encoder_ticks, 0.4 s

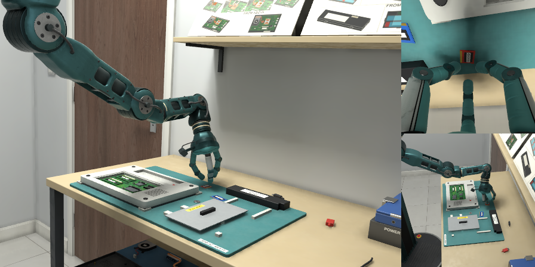R joints -24 53 41 -33 -105 -52, 625 172 46, 23 6 -97, 24 96 12, 30, tips 0 -23 153, 20 12 153, -20 11 153. Torso joints 691. Base. Camera 23 -966 416, 44 88 -17, 90 -43 5
1776,2649,2512,1667,851,1451,30,0,-23,153,20,12,153,-20,11,153,691,0,0,2048

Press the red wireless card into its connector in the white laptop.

1775,2665,2430,1681,891,1513,30,0,-23,153,19,11,153,-19,11,153,691,0,0,2048
